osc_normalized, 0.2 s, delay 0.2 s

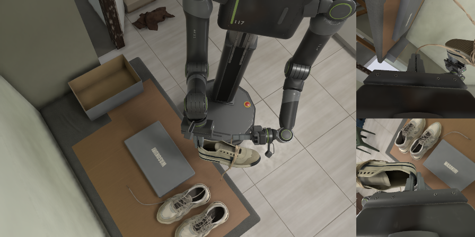R 559 -127 325, 36 19 -92, -3 -98 -21, 7. L 446 26 177, 20 -97 -12, 56 2 83, 1. Camera 902 -157 1381, -38 -6 -92, -19 98 2

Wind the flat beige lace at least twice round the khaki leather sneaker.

[0.000, 0.000, 0.000, 0.000, 0.000, 0.000, 1.00, 0.000, 0.000, 0.000, 0.000, 0.000, 0.000, 1.00]
